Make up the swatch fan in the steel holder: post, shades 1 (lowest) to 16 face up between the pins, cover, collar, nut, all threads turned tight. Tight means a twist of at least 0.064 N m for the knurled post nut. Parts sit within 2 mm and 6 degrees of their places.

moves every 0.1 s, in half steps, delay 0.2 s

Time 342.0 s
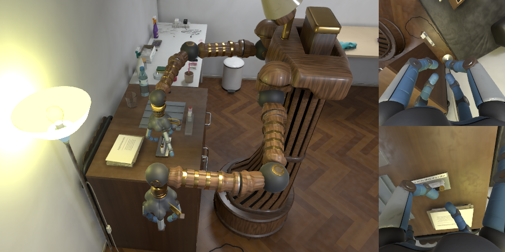C542 R458776530499600500411500455030t500476663i646500657m500525663r354500657e499692626 L470765402500600500504500400033t500526679i526500679m500474678r473500679e574707411

hold
R502498502t500499501
Rt500489508i495500504m500510507r505500504
Rt500468517i484500512m500536518r516500512
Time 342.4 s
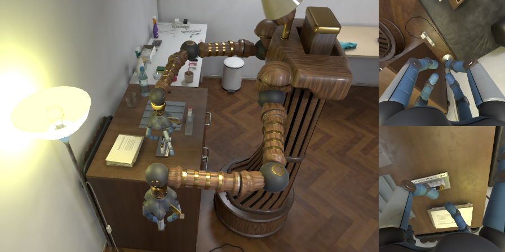C542 R458775530500600500411500455030t500475663i646500657m500525663r354500657e499692626 L470765402500600500504500400033t500526679i526500679m500474678r473500679e574707411

Rt500439518i472500518m500564518r528500518
Rt500435508i471500517m500565508r530500517
Rt500452498i479500510m500550497r521500510
Rt500475495
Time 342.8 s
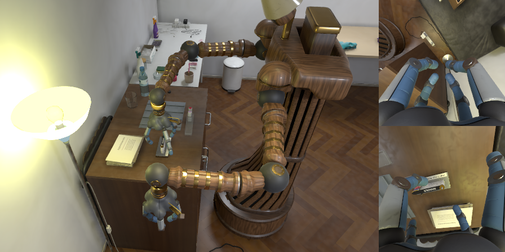C542 R458775530500600500411500455149t500415684i620500675m500584684r380500675e499692626 L470765402500600500504500400033t500526679i526500679m500474678r473500679e574707411

hold
hold
R502500530500484500500t500506500i497500500m500498500r503500500e497498518
R503504562500468500500t500514500i491500500m500491500r509500500e494498549
